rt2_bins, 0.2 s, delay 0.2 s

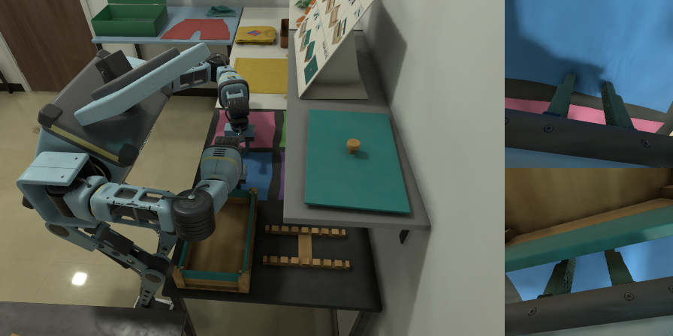R 426 11 14, 0 0 -100, -100 -3 0, 39. L 424 230 14, 0 1 -100, -100 -2 0, 37. Base. Camera 632 -769 910, -12 71 -70, 99 14 -3

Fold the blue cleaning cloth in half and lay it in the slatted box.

0 128 128 128 128 127 128 174 127 128 128 128 128 128 176 128 128 128
